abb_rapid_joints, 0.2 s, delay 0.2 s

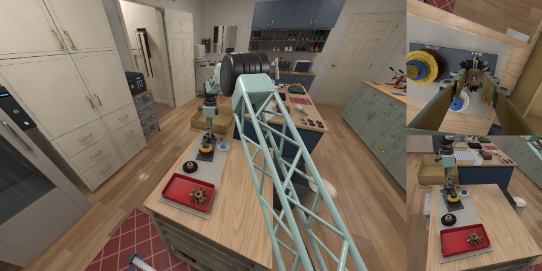R joints -31 56 61 0 62 -69, 888 525 110, 1 0 -100, 98 18 1, 42. Torso joints 154. Camera 61 242 719, 75 30 -59, 37 -93 0
MoveAbsJ [-31.5,56.3,61.0,-0.1,62.3,-69.0], vmax, fine, tool0;
g_MoveTo 42.3;
Set_torso [153.9];

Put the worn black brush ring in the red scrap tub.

MoveAbsJ [-31.8,53.1,60.1,-0.1,66.8,-68.7], vmax, fine, tool0;
g_MoveTo 33.9;
